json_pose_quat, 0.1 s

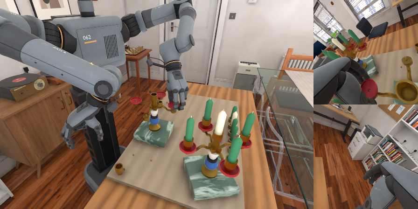R 422 -294 179, 0 0 -100, -51 -86 0, 69, tips 17 4 124, 27 89 125, 6 89 125, -13 40 67. L 530 41 202, 1 0 -100, -86 50 -1, 44, tips 16 -12 124, 26 -72 124, 6 -72 124, -14 -43 56. Base. Camera 869 -441 567, -57 63 -53, 75 67 -1
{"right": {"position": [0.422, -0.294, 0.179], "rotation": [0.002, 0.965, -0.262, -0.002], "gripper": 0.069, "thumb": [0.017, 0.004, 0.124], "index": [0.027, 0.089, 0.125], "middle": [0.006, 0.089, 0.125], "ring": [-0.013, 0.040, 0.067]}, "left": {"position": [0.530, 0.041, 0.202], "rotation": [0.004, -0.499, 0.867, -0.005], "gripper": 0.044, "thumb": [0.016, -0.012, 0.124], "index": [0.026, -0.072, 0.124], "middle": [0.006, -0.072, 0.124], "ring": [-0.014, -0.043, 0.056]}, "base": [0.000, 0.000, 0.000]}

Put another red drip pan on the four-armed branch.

{"right": {"thumb": [0.016, 0.004, 0.124], "ring": [-0.013, 0.041, 0.066]}, "left": {"position": [0.530, 0.041, 0.195], "gripper": 0.029, "thumb": [0.017, -0.033, 0.121], "index": [0.026, -0.064, 0.123], "middle": [0.006, -0.064, 0.122], "ring": [-0.013, -0.043, 0.056]}}
